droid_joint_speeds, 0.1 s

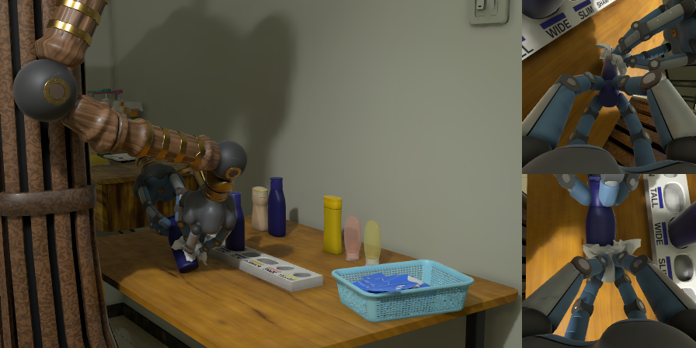R joints -12 -34 0 108 41 -73 40, 230 -29 68, -5 63 -78, 75 -49 -45, 0, tips 0 -9 181, 13 4 181, 2 10 180, -11 -2 180. L joints -29 -42 13 107 67 -62 102, 214 72 99, 5 -78 -63, 38 -57 73, 24, tips 0 20 178, 20 -3 179, -2 -24 178, -24 0 178. Torso joints 573. Camera -340 -1623 495, 42 90 -15, 91 -42 -1

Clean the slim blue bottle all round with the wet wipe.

[0.00, 0.03, -0.73, 0.47, -1.25, -0.27, 1.07, 1.00, 0.000, 0.000, 0.000, 0.000, 0.000, 0.000, 0.000, 0.000, 0.000, 0.000, 0.000, 0.000, 0.06, 0.00, -0.02, 0.01, -0.01, -0.02, 0.23, 0.95, 0.000, 0.000, 0.000, 0.000, 0.000, 0.000, 0.000, 0.000, 0.000, 0.000, 0.000, 0.000, 0.000]
